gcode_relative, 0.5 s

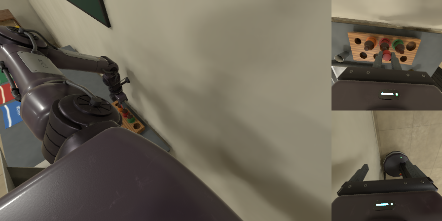R 155 -466 252, 0 0 -100, -100 0 0, 110. L 250 614 158, 0 0 -100, 2 -100 0, 24. Base. Head 48 54. Camera 101 55 803, 40 43 -81, 74 -67 0

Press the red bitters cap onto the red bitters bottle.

T1 G91 G1 X-0.1 Y0.3 Z0.2
T2 G91 G1 X-0.3 Y6.8 Z-15.2 A0.0 B0.0 C0.0 S0.0
